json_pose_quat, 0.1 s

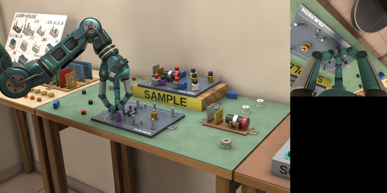R 423 -258 64, 0 0 -100, -10 99 0, 11, tips 0 -11 152, 14 8 152, -13 7 152. Base. Camera -397 -944 480, 77 54 -35, 56 -83 -6
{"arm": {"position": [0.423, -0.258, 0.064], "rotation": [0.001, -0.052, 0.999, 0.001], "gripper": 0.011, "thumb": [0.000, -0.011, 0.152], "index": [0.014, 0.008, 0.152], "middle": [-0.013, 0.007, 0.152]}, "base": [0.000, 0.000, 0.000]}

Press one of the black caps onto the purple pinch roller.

{"arm": {"position": [0.425, -0.261, 0.062], "gripper": 0.000, "thumb": [0.000, -0.005, 0.149], "index": [0.006, 0.003, 0.148], "middle": [-0.005, 0.003, 0.148]}}
